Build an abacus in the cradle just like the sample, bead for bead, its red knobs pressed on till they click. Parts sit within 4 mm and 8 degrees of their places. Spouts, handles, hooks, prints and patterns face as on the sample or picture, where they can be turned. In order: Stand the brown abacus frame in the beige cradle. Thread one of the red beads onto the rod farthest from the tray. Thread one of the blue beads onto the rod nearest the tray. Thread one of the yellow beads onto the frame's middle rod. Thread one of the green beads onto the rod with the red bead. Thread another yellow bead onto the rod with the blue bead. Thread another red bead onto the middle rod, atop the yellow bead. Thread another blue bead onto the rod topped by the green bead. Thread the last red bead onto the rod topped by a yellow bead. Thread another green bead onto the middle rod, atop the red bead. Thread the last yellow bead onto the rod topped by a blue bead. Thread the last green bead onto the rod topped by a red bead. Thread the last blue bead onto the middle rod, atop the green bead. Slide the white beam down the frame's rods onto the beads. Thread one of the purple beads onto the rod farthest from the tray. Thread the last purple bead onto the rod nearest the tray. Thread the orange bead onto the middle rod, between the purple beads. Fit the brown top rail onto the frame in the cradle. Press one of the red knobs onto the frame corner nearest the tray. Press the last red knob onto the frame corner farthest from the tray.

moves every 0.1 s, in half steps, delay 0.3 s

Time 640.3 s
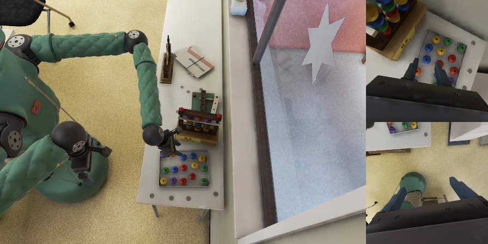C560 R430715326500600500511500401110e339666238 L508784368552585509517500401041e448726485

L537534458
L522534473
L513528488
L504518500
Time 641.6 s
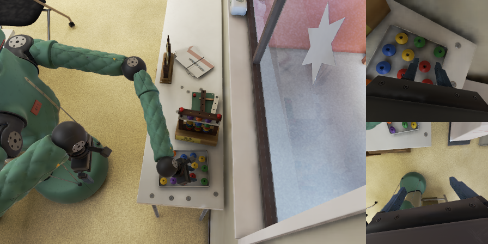C560 R429715326500600500511500401110e339666239 L524799346556582511519500402041e447736457

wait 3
L497504501
L496512503
L496520503
L497522501e496514485
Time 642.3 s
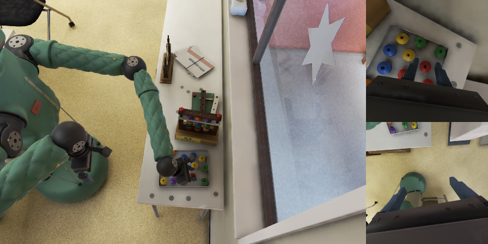C560 R430715326500600500511500401110e339666239 L523799346556582511519500402041e447736458

L497518501e497512483
L497508501e496516489
Le497518487
hold
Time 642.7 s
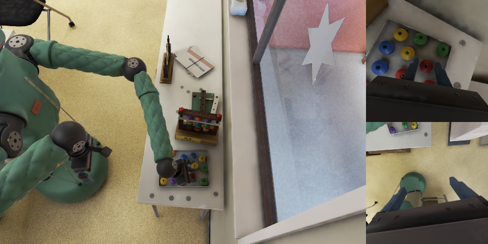C560 R430715326500600500511500401110e339666239 L523804346556582511519500402041e447738457

hold
hold
L497498501500500500460
hold
hold
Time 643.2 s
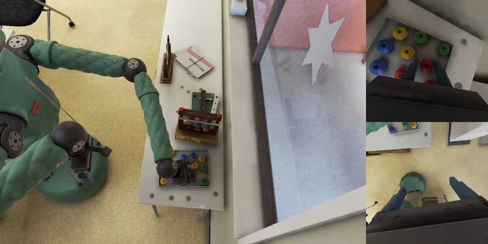C560 R430715326500600500511500401110e339666239 L523805346556582511519500402041e447739457

hold
hold
hold
L499488502
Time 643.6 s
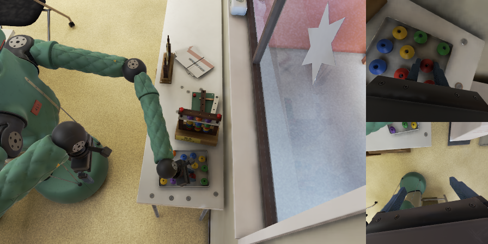C560 R430715326500600500511500401110e339666239 L523805346556582511519500402032e447739457

L499476502
L494462508
L488446519e502474514
L476438539
L461434565
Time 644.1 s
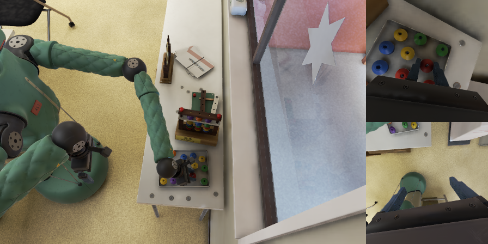C560 R430715326500600500511500401110e339666239 L523802346556582511519500402032e447739457

L448436590e504468594
L440446602e500470603
L438450606e494470606
L438454606e488480608
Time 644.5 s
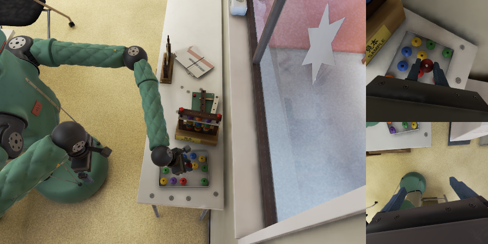C560 R430715326500600500511500401110e339667239 L517789357557582511519500402032e448731469

L438452606e484480604
L438452610e478476607
L442452612e472474605
L445456614e467480606
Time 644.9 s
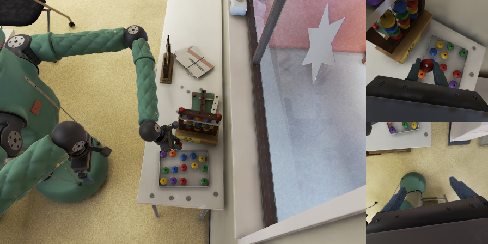C560 R429715326500600500511500401110e339667238 L504779380557582510518500402032e447723494

L450458618e460484612
L455462621e453488611
L460464621e447490610
L465466623e440492611
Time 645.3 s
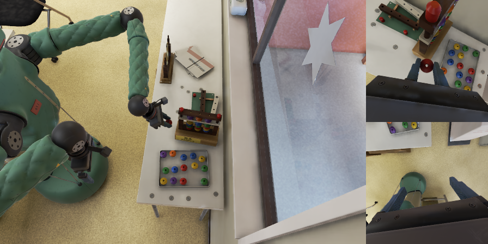C560 R430715326500600500511500401110e339667238 L491769404557582510519500402032e440716519

L470468626e433498612
L474472628e426500608
L479476631e419502605
L484478631e414506600
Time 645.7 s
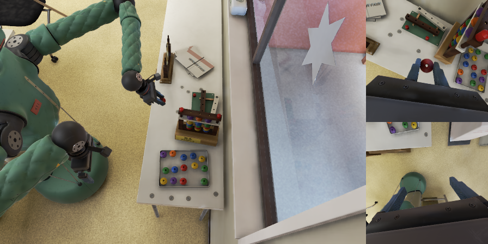C560 R430715326500600500511500401110e339667238 L484762431557582511519500402032e428713545

L489480629e411508594
L496484628500500500500e411516585
L501488628e411522576
L505490628e410518569
